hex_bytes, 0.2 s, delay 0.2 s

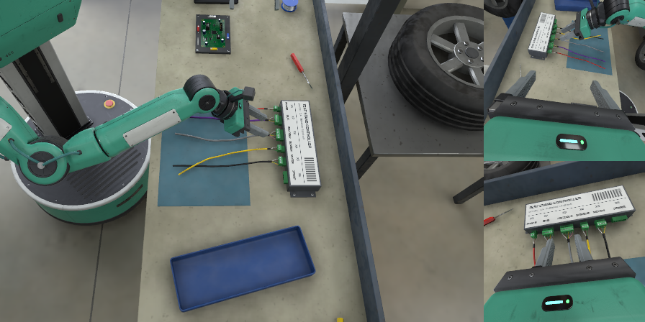R 125 875 556, 76 64 4, 5 0 -100, 41. L 93 735 844, 4 63 -77, -100 2 -4, 110. Camera 937, 7 89 45, 100 -8 0

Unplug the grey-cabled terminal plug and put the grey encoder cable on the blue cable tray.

7F48358AC80E80D812A0F800800800800800800000
